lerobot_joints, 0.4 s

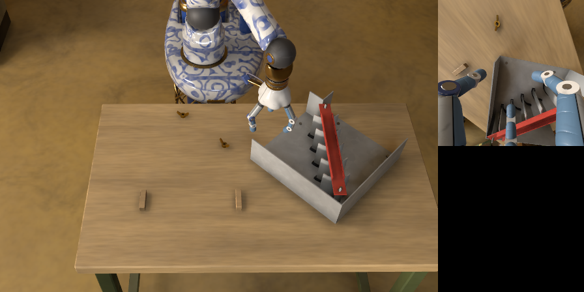R joints -1 20 30 101 -12 62 -80, 457 187 1018, 0 -1 -100, -43 90 -1, 86, tips 0 -55 147, 42 25 147, -42 24 147. Torso joints 527. Base. Camera 1424 13 2141, -62 2 -79, 2 100 1
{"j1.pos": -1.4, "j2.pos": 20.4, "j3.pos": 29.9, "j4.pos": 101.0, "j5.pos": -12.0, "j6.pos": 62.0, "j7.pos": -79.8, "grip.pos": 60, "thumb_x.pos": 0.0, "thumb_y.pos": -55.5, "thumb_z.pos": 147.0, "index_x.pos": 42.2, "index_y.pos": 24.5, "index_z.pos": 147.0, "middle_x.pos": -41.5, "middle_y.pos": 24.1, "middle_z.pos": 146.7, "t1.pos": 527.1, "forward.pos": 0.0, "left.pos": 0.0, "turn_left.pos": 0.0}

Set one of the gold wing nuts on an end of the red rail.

{"j1.pos": 11.1, "j2.pos": 14.3, "j3.pos": 30.2, "j4.pos": 115.7, "j5.pos": -9.0, "j6.pos": 52.1, "j7.pos": -103.1, "grip.pos": 37, "thumb_x.pos": 0.0, "thumb_y.pos": -40.5, "thumb_z.pos": 142.0, "index_x.pos": 25.2, "index_y.pos": 14.3, "index_z.pos": 132.4, "middle_x.pos": -24.6, "middle_y.pos": 13.8, "middle_z.pos": 132.4, "t1.pos": 527.1, "forward.pos": 0.1, "left.pos": 0.0, "turn_left.pos": 0.0}
